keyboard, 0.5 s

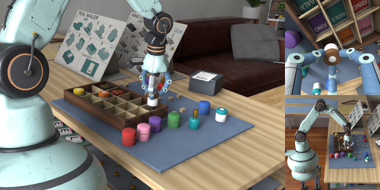R 65 419 1118, 2 99 12, 22 -12 97, 33, tips 0 -25 146, 21 12 146, -21 12 146. Base. Camera 518, 2 36 93, 100 -6 0

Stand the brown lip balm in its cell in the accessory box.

> f22 w1 k1 x15
